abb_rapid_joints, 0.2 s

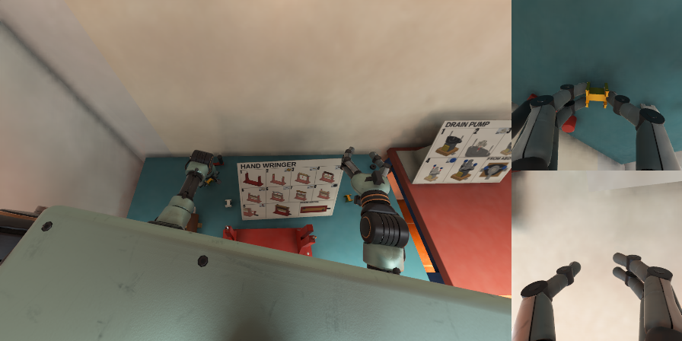R joints -29 4 138 -1 -30 -89, 482 -241 398, 98 2 -19, -3 100 -6, 46, tips 0 -32 146, 12 31 147, -12 31 147. L joints 7 6 74 -3 -75 -29, 465 316 39, 9 15 -99, -87 49 -1, 25, tips 0 21 145, 12 -21 146, -12 -21 146. Torso joints 916. Base. Camera 117 13 859, 48 9 -87, 19 -98 0
T_ROB_R: MoveAbsJ [-28.8,4.0,137.5,-0.5,-29.5,-89.4], vmax, fine, tool0;
T_ROB_R: g_MoveTo 46.3;
T_ROB_R: Set_thumb [0.0,-32.2,145.8];
T_ROB_R: Set_index [11.5,31.2,146.7];
T_ROB_R: Set_middle [-11.5,31.2,146.7];
T_ROB_L: MoveAbsJ [6.6,5.8,74.0,-2.7,-75.2,-29.4], vmax, fine, tool0;
T_ROB_L: g_MoveTo 25.1;
T_ROB_L: Set_thumb [0.0,21.4,145.0];
T_ROB_L: Set_index [11.5,-20.7,146.3];
T_ROB_L: Set_middle [-11.5,-20.8,146.4];
Set_torso [915.7];
Set_base [0.0,0.0,0.0];

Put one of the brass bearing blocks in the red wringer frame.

T_ROB_R: g_MoveTo 46.7;
T_ROB_R: Set_thumb [0.0,-32.4,145.8];
T_ROB_R: Set_index [11.5,31.5,146.7];
T_ROB_R: Set_middle [-11.5,31.5,146.7];
T_ROB_L: MoveAbsJ [4.7,6.8,83.5,0.2,-82.1,-31.1], vmax, fine, tool0;
T_ROB_L: g_MoveTo 10.4;
T_ROB_L: Set_thumb [0.0,6.6,139.7];
T_ROB_L: Set_index [11.5,-9.6,142.9];
T_ROB_L: Set_middle [-11.5,-9.7,143.0];
Set_base [0.1,0.0,0.0];
